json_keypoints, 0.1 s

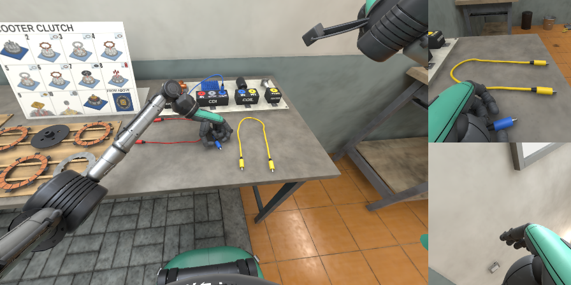R 550 -400 329, 58 -64 -51, 59 -10 80, 96, tips 15 -12 123, 21 106 124, 4 106 125, -13 107 122, -28 104 102. L 463 -62 2, -51 -16 -84, -31 95 0, 14, tips 17 -27 106, 17 -68 108, 6 -44 74, -10 -40 66, -21 -39 60. Base. Head -6 42. Camera 148 -9 405, 63 -8 -77, -10 -99 2
{"right": {"points": [480.2, -323.4, 389.8, 515.1, -394.2, 282.4, 584.1, -405.6, 375.0], "thumb": [15.0, -12.1, 123.1], "index": [21.1, 105.7, 124.2], "middle": [3.9, 106.3, 125.3], "ring": [-12.5, 106.7, 121.6], "little": [-28.1, 104.4, 102.2]}, "left": {"points": [524.2, -42.2, 103.7, 457.6, -45.4, 2.5, 468.2, -78.0, 2.4], "thumb": [17.1, -26.6, 106.2], "index": [17.3, -68.1, 108.0], "middle": [6.4, -43.6, 73.9], "ring": [-9.7, -39.8, 66.0], "little": [-21.1, -38.6, 59.8]}, "base": [0.0, 0.0, 0.000], "head": [-0.103, 0.733]}

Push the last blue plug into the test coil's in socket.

{"right": {"thumb": [14.9, -12.0, 123.1], "index": [21.1, 105.6, 124.3], "ring": [-12.6, 106.7, 121.6]}, "left": {"points": [524.3, -42.3, 97.5, 457.7, -45.3, -3.8, 468.5, -78.3, -4.0], "thumb": [17.1, -26.5, 106.2], "index": [17.0, -68.9, 107.5], "middle": [6.4, -43.7, 73.6], "ring": [-9.8, -39.8, 65.9], "little": [-20.9, -38.6, 59.9]}, "base": [0.1, 0.1, 0.000]}
